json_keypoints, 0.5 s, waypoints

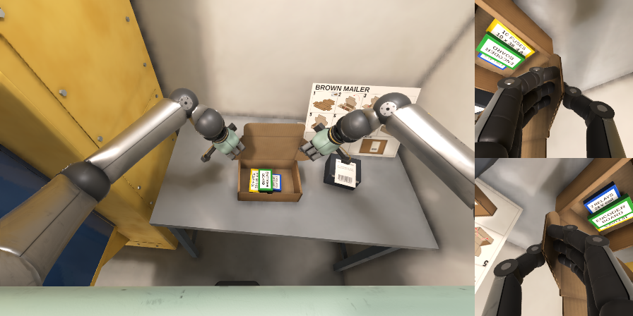R 603 -264 1028, 35 22 -91, -69 72 -9, 0, tips 0 -10 144, 23 1 143, 0 6 146, -23 11 146. L 608 14 1028, 34 -25 -91, 74 67 9, 0, tips 0 10 144, 23 -2 144, 0 -6 145, -23 -10 146. Base. Head 0 54. Camera 129 -2 1643, 58 0 -82, 0 -100 0
{"right": {"points": [561.2, -289.6, 1136.9, 610.3, -270.8, 1028.6, 596.6, -256.3, 1026.7], "thumb": [0.0, -10.1, 144.1], "index": [23.0, 1.3, 143.4], "middle": [0.0, 5.7, 146.1], "ring": [-23.0, 11.3, 145.6]}, "left": {"points": [567.6, 44.4, 1136.5, 615.7, 20.5, 1028.8, 600.9, 7.2, 1027.0], "thumb": [0.0, 10.4, 143.9], "index": [23.0, -2.4, 143.7], "middle": [0.0, -5.6, 145.5], "ring": [-23.0, -9.8, 146.0]}, "base": [0.0, 0.0, 0.000], "head": [-0.002, 0.949]}

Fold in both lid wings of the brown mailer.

{"right": {"points": [552.6, -273.5, 1137.4, 599.8, -259.2, 1027.6, 590.1, -241.7, 1027.5], "thumb": [0.0, 11.9, 132.7], "index": [23.0, -2.9, 141.5], "middle": [0.0, -8.3, 140.0], "ring": [-23.0, 1.3, 142.6]}, "left": {"points": [558.9, 29.0, 1136.9, 605.7, 9.9, 1027.6, 594.7, -6.8, 1027.6], "thumb": [0.0, -10.0, 133.8], "index": [23.0, 4.5, 140.7], "middle": [0.0, 6.4, 139.4], "ring": [-23.0, 1.8, 140.9]}, "base": [-0.1, 0.1, 0.000], "head": [-0.004, 0.950]}
